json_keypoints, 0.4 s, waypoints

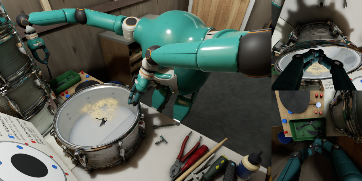R 481 -617 963, 0 1 -100, 100 6 1, 0, tips 0 -2 145, 12 2 146, -12 2 147. L 389 25 914, 34 -28 -90, 74 67 7, 0, tips 0 -5 140, 12 9 138, -12 -1 146. Base. Camera 718 377 1378, -55 -54 -64, -65 75 -7
{"right": {"points": [480.2, -618.0, 1083.3, 470.7, -617.3, 963.3, 490.7, -616.2, 963.4], "thumb": [0.0, -2.3, 145.3], "index": [11.5, 1.9, 146.1], "middle": [-11.5, 2.2, 146.7]}, "left": {"points": [349.2, 58.5, 1022.2, 396.9, 31.5, 915.0, 382.1, 18.2, 913.7], "thumb": [0.0, -4.5, 139.6], "index": [11.5, 8.9, 137.9], "middle": [-11.5, -0.7, 145.8]}, "base": [0.0, 0.0, 0.000]}

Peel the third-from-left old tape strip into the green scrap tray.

{"right": {"points": [487.0, -619.5, 1034.4, 477.3, -618.8, 914.3, 497.3, -617.7, 914.4], "thumb": [0.0, 27.2, 124.6], "index": [11.5, -20.1, 133.4], "middle": [-11.5, -21.1, 132.8]}, "left": {"points": [351.3, 60.9, 1006.0, 397.1, 34.6, 897.8, 382.3, 21.1, 896.7], "thumb": [0.0, 4.9, 145.9], "index": [11.5, -4.3, 147.2], "middle": [-11.5, -3.5, 147.0]}, "base": [0.0, 0.1, 0.000]}
